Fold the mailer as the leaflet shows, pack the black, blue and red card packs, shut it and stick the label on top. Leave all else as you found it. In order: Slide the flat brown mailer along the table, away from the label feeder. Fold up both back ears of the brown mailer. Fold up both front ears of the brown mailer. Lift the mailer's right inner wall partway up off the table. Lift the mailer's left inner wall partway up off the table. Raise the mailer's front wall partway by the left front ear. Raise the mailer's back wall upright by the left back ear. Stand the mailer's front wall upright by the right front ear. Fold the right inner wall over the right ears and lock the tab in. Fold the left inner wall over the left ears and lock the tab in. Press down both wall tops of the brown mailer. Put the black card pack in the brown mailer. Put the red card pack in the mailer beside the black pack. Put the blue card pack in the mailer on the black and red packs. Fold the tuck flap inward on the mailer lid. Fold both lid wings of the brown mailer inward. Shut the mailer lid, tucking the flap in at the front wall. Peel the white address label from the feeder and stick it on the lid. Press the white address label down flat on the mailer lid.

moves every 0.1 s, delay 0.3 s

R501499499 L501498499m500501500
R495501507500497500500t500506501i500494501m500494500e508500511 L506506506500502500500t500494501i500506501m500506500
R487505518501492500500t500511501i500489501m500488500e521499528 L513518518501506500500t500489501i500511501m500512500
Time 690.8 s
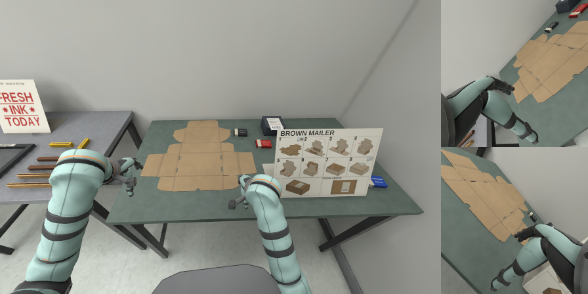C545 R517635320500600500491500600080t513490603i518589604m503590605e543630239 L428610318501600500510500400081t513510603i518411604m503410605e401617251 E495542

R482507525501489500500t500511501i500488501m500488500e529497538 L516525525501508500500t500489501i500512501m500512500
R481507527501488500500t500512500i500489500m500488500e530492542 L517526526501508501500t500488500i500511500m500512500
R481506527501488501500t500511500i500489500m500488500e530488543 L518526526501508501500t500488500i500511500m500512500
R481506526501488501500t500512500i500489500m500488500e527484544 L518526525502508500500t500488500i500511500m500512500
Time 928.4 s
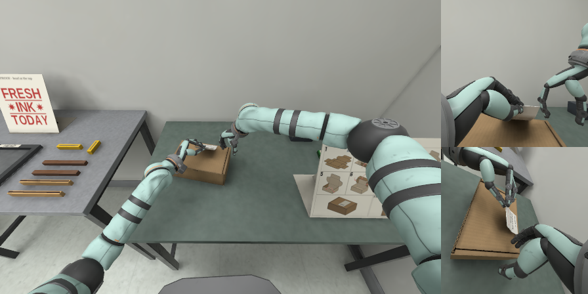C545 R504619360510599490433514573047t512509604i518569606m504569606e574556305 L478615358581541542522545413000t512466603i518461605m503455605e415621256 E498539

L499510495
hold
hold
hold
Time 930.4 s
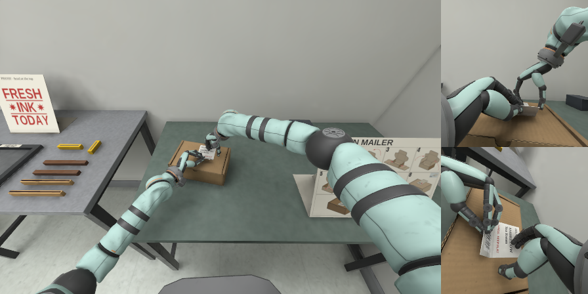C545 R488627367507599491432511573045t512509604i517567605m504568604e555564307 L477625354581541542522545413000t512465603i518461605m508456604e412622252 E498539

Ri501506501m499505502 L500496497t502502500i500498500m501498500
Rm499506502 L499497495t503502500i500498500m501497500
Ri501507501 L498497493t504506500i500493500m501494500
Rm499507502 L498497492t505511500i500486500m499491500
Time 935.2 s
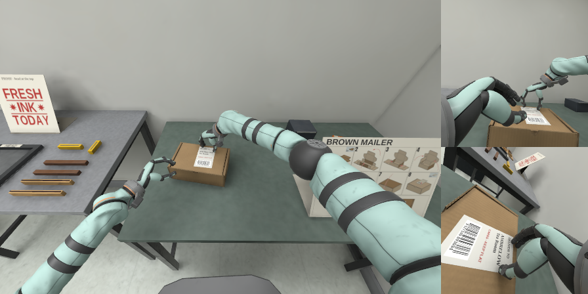C545 R482628373499600500416499554046t512510604i518569605m504569605e547571306 L454612332581541542522545413020t513477604i518444606m504445605e390616230 E498539

hold
L501499501
Rt501499500i500502500m499502501
Ri500502501
hold
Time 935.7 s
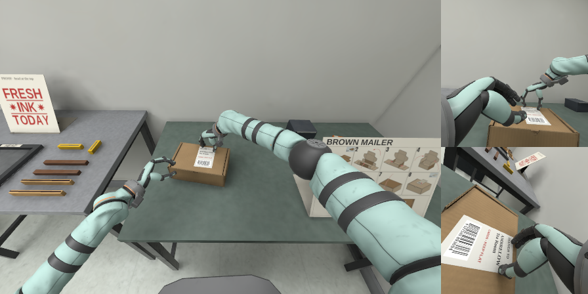C545 R482628373500600500416499554046t512510605i518569605m504569605e547570306 L454612332581541542522545413020t513477604i518444606m504445605e390616230 E498539

R504498497 Lt500506500i500494499m500494500
R506481493t502498500m500502501 Lt500511500i500489499m500488500
R509471483t500499500e533478505 Lt500516500i500484500m500483500
R514475469t499500500i500499500m500499500e543476502 Lt500514500i500486500m500486500
R519482460i500499499m500499499
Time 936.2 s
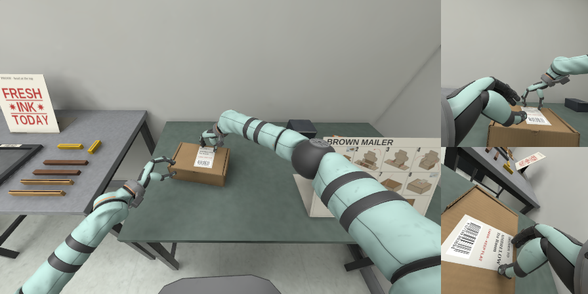C545 R483627372500600500416500554048t513509605i518571606m503571606e549570306 L454612332581541542522545413025t513480604i518442605m504442605e391616229 E498539

R520486458
R519488459
R519489460
R519489459
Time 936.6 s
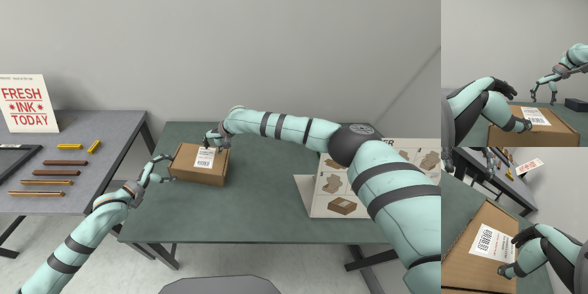C545 R489617359500600501416499554048t513509605i518570606m503570605e566561306 L454612331581541542522545413056t512494604i518427605m504427605e390616229 E498539

R519488459
R519488459
R519489459
R514491468
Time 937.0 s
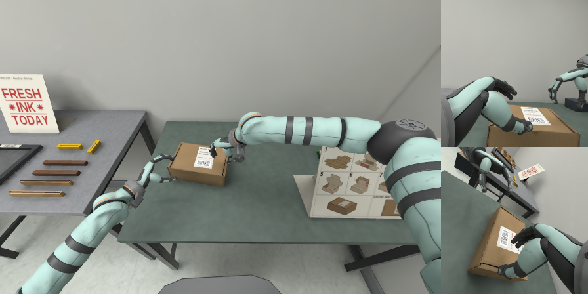C545 R497613342500600501416499554048t512509605i518570605m503570605e582555302 L454612331581541542522545413057t512496604i518426605m504426605e390616229 E498539

R507495484
hold
hold
hold
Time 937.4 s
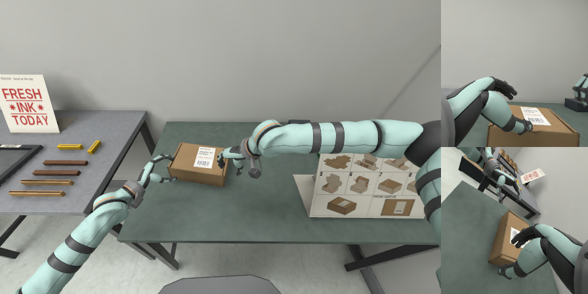C545 R504609328500600501416499554048t512509605i518570605m503570605e593550297 L454612332581541542522545413057t512496604i518426605m504426605e390616229 E498539

R500499498
hold
L501498497
hold
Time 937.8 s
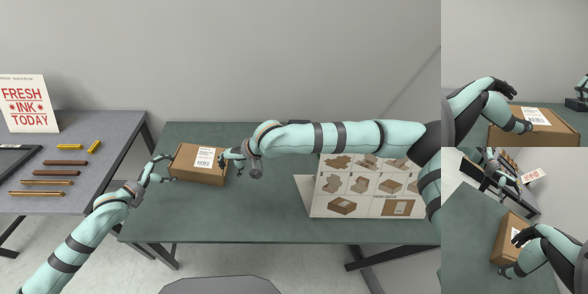C545 R504609327500600500416500554048t512509605i518570605m503570605e594550296 L454612331581541542522545413057t512496604i518426605m504426605e390616229 E498539

hold
L500499499
hold
hold
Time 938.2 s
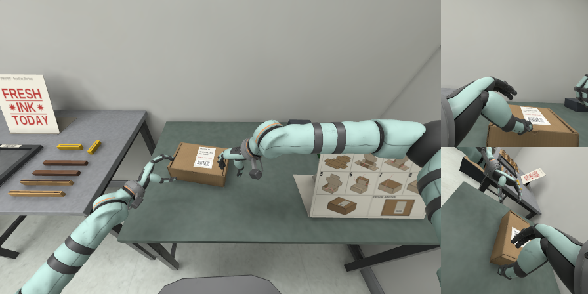C545 R504609327500600500416500554048t512509605i518570605m503570605e594550296 L454612331581541542522545413057t512496604i518426605m504426605e390616228 E498539

hold
hold
hold
hold
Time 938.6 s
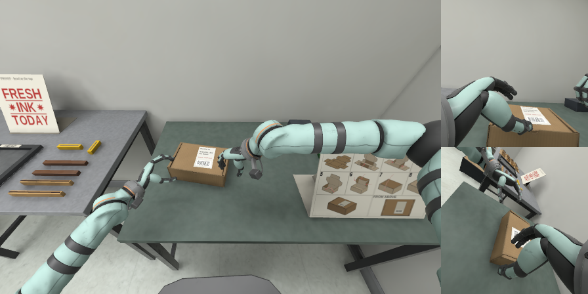C545 R504609327500600500416500554048t512509605i518570605m503570605e594550296 L454612331581541542522545413057t512496604i518426605m504426605e390616228 E498539

hold
hold
hold
hold
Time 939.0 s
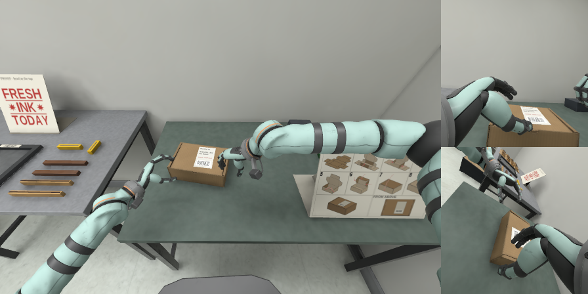C545 R504609327500600500416500554048t512509605i518570605m503570605e594550296 L454612331581541542522545413057t512496604i518426605m504426605e390616228 E498539

done
